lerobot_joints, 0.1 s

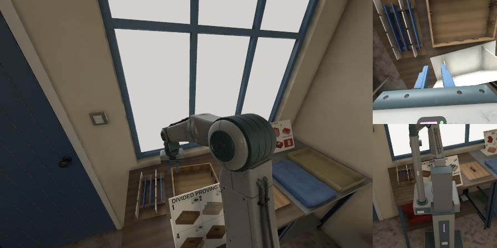R joints -9 19 20 105 -7 58 26, 480 199 1114, -1 -1 -100, 10 -99 1, 27. Torso joints 592. Base. Camera 15 147 1632, 88 -3 -47, -3 -100 0
{"j1.pos": -9.3, "j2.pos": 18.5, "j3.pos": 19.6, "j4.pos": 104.8, "j5.pos": -7.3, "j6.pos": 58.5, "j7.pos": 26.1, "grip.pos": 24, "t1.pos": 592.2, "forward.pos": 0.0, "left.pos": 0.0, "turn_left.pos": 0.0}

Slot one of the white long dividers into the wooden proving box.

{"j1.pos": -14.8, "j2.pos": 25.1, "j3.pos": 19.8, "j4.pos": 98.1, "j5.pos": -9.7, "j6.pos": 58.3, "j7.pos": 31.6, "grip.pos": 24, "t1.pos": 592.2, "forward.pos": -0.3, "left.pos": 0.0, "turn_left.pos": 0.0}
